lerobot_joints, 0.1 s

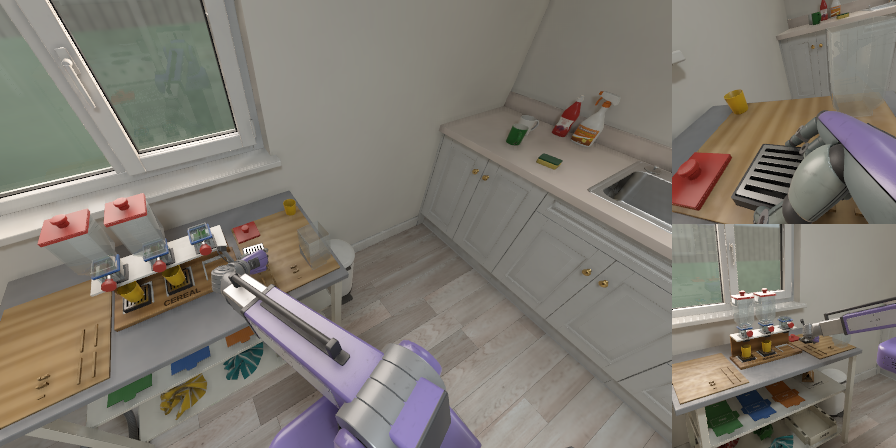R joints -14 70 105 -64 -61 162, 726 3 67, 76 -11 -64, -17 -98 -4, 44, tips 15 3 123, 15 93 121, 7 32 70, -8 29 64, -17 31 57. Torso joints 692. Base. Camera 23 125 874, 58 -41 -71, -58 -82 0
{"j1.pos": -14.2, "j2.pos": 69.7, "j3.pos": 105.3, "j4.pos": -63.6, "j5.pos": -60.6, "j6.pos": 162.3, "grip.pos": 48, "thumb_x.pos": 15.1, "thumb_y.pos": 3.2, "thumb_z.pos": 122.5, "index_x.pos": 14.8, "index_y.pos": 93.0, "index_z.pos": 121.4, "middle_x.pos": 6.9, "middle_y.pos": 32.3, "middle_z.pos": 69.7, "ring_x.pos": -7.8, "ring_y.pos": 28.9, "ring_z.pos": 64.3, "little_x.pos": -17.0, "little_y.pos": 31.1, "little_z.pos": 56.6, "t1.pos": 691.5, "forward.pos": 0.0, "left.pos": 0.0, "turn_left.pos": 0.0}

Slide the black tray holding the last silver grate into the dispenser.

{"j1.pos": -20.0, "j2.pos": 69.0, "j3.pos": 96.1, "j4.pos": -63.3, "j5.pos": -62.5, "j6.pos": 163.3, "grip.pos": 31, "thumb_x.pos": 16.1, "thumb_y.pos": 27.9, "thumb_z.pos": 120.6, "index_x.pos": 16.5, "index_y.pos": 71.4, "index_z.pos": 123.4, "middle_x.pos": 6.9, "middle_y.pos": 31.9, "middle_z.pos": 70.4, "ring_x.pos": -8.0, "ring_y.pos": 29.1, "ring_z.pos": 63.2, "little_x.pos": -16.3, "little_y.pos": 30.5, "little_z.pos": 58.1, "t1.pos": 691.5, "forward.pos": 0.1, "left.pos": 0.1, "turn_left.pos": 0.0}
